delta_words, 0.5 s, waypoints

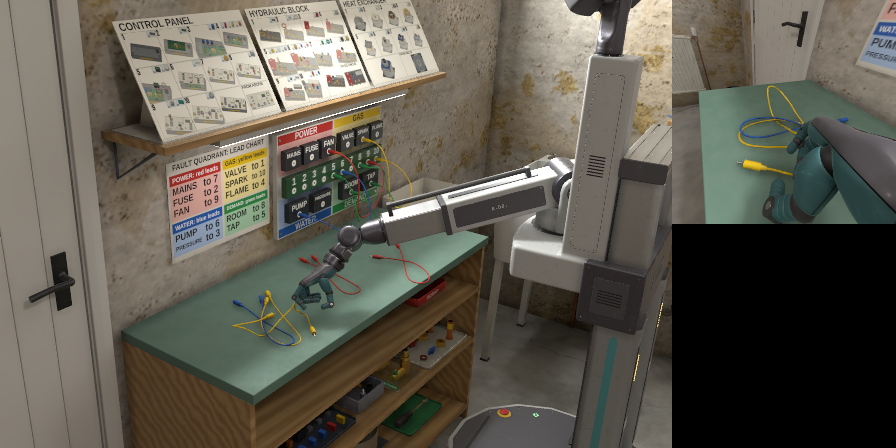R -41 985 1822, 6 88 -48, -100 3 -6, 20, tips 17 21 106, 17 75 105, 6 36 87, -9 32 78, -18 32 70. Base. Camera 1027, 1 37 93, 100 -2 0

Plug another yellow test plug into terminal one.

R left 5 down 6 near 16 tipnear 1 ccw 3 close 1t500500500i500500500m500500500r500500499l500500500 B500500500
